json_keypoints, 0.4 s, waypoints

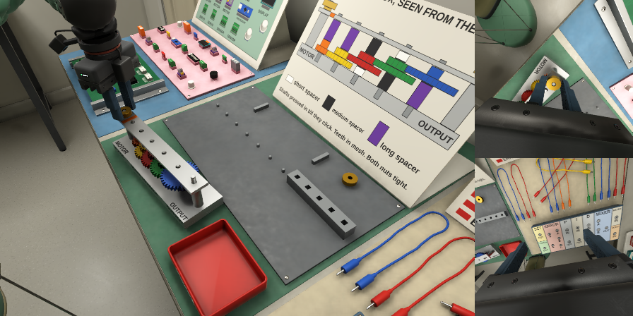R 659 -479 283, 0 0 -100, 0 -100 0, 110. L 490 167 93, 0 -1 -100, 82 57 0, 29. Camera 421 -437 485, 34 63 -70, 86 -51 -4
{"right": {"points": [659.2, -479.3, 402.5, 658.9, -414.1, 282.6, 659.0, -544.1, 282.4]}, "left": {"points": [490.5, 167.6, 212.5, 510.4, 180.9, 92.4, 470.4, 153.0, 92.6]}}

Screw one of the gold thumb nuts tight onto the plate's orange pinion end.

{"right": {"points": [659.4, -479.1, 402.5, 659.1, -413.8, 282.6, 659.1, -543.8, 282.3]}, "left": {"points": [490.9, 167.2, 212.1, 510.5, 187.1, 92.0, 471.2, 145.9, 92.3]}}
